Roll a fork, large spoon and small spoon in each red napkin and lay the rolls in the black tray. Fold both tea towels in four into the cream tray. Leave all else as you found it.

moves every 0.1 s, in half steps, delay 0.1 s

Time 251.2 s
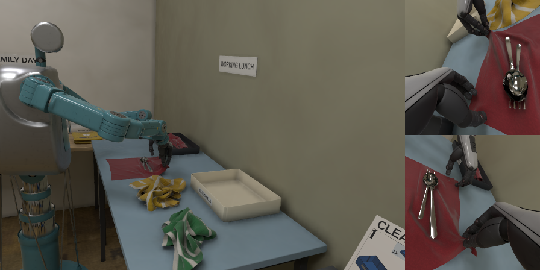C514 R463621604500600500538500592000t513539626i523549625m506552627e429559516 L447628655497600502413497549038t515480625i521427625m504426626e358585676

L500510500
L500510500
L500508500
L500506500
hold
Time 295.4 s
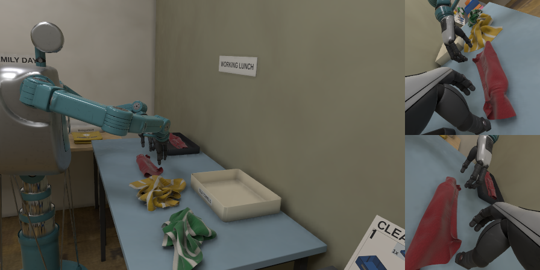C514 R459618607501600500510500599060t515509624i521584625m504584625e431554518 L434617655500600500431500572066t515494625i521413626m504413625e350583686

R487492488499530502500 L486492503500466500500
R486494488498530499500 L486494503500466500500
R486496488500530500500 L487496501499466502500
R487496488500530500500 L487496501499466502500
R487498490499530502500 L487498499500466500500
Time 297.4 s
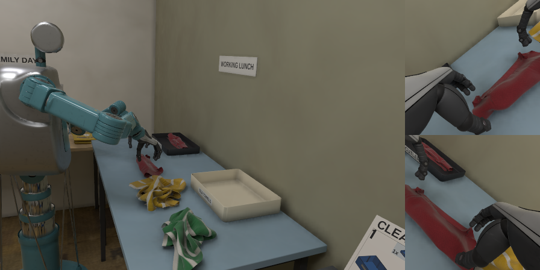C514 R443615602491599515586500551060t515509624i521584625m504584625e427559508 L424615650505598483403500475066t515494625i521413626m504412625e336597677

L500500500
hold
R497502501 L501500498
R495502507500502500500 L503502493500498500500
R493506512500506500500 L506504485500496500500
R491508516500508500500 L510506480500494500500
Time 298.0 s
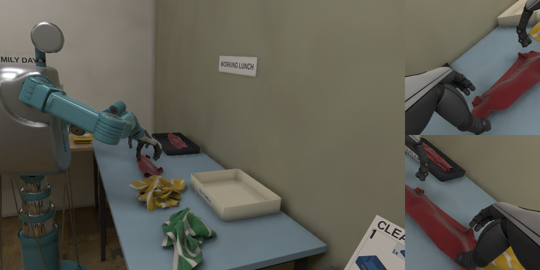C514 R443615603492599515587500550060t515509624i521584625m504584625e427560510 L424615648505598483404500474066t515494625i521413626m504412625e337598676

R488512519500508500500 L512508475500492500500
R487518521500510500500 L514514471500490500500
R488524519500512500500 L515520469500490500500
R490526515500512500500 L513526473500488500500
R494530509500510500500 L509530482500488500500
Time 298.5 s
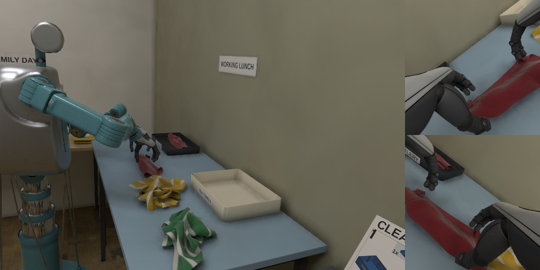C514 R440619607493599516590500543060t515509624i521584625m504584625e427564516 L427618642506598483406500467066t515494625i521413626m504412625e340600670

R498534504 L504536491500492500500
R500534500500502500500e494512504 L501536498
R500530500e497508503 L500532500
R500522500 L500526500
R500518500 L498520499
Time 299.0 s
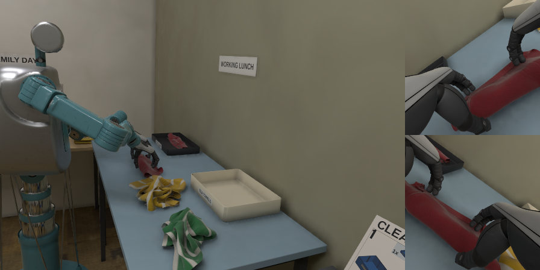C514 R440627608493599516592500539060t515509624i521584625m504584625e425568518 L429627640507598483408500462066t515494625i521413626m504412625e338602666

R500510500 L500512500
hold
hold
hold
hold
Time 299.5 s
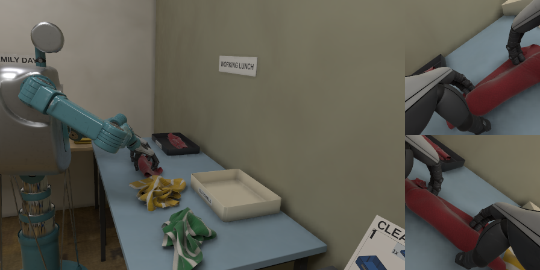C514 R440630608493599516592500539060t515509624i521584625m504584625e425570518 L428630640507598483408500462066t515494625i521413626m504412625e337603666

R500502500 L500502500
hold
R500502500 L500504500
R500502500
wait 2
Rt500505500i500497500m500497500 Lt500499500i500502500m500503500
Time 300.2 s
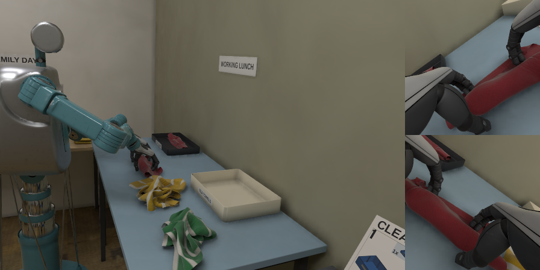C514 R440630608493599516592500539060t515509624i521584625m504584625e425570519 L428630640507598483408500462066t515494625i521413626m504413625e337603666

Rt500507500i500494500m500495500 Lt500497500i500504500m500505500
hold
Rt500505500i500495500m500495500 Lt500497500i500504500m500505500
Rt500504500i500495500m500495500 Lt500497500i500504500m500505501
Ri500495500m500495500 Li500505500m500505501
Rt500503500i500496500m500495500 Lt500497500i500505500m500505500
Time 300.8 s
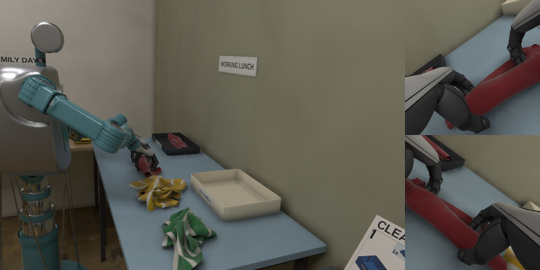C514 R440630608493599516592500539045t515517624i521576625m504577625e425570519 L428630640507598484408500462057t515490625i521418626m504419625e337603666

Rt500503500i500496500m500495500 Lt500497500i500505500m500506500
Rt500504500i500496500m500495500 Lt500496500i500505500m500506500
Ri500496500m500495500 Lt500496500i500506500m500505500
Rt500504500i500496500m500495500 Lt500496500i500506500m500506500
Rt500504500i500496500m500495500 Lt500495500i500506500m500505500
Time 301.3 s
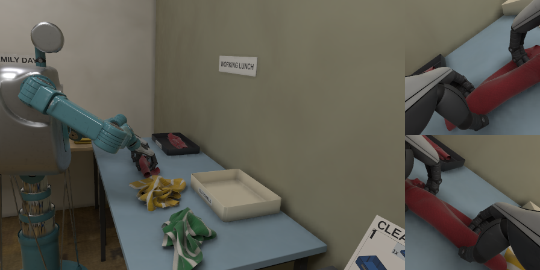C514 R440630608493599516592500539033t515522624i521569625m504569625e425570519 L428630640507598484408500462044t516485625i521426626m504427625e337603666

R500502500t500504500i500496500m500495500 L501502498i500507500m500505500
Rt500504500i500496500m500495500 Lt500494500i500507500m500505500
Rt500504500i500496500m500496500 Lt500493499i500507499m500505500
Rt500504500i500496500m500496500 L500502500t500493499i500508499m500505500
Rt500504500i500496500m500496500 Lt500494499i500507499m500505500
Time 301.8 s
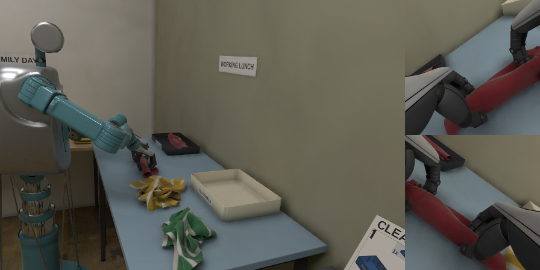C514 R440630608493599516592500539021t516527624i521563625m504562625e425570519 L428630640507598484408500462030t515479625i521435626m504435625e337603666

Rt500505500i500496500m500496500 Lt500495500m500505500
Rt500505500i500496500m500496500 L500504500i500506500m500505500
Rt500505500i500496500m500495500 Lt499495500m500504500
Rt499506500i500496500m500495500 L500502500t499494500i500507500m500505501
Rt499506500i500495500m500495500 Lt499496500i500508499m500504500
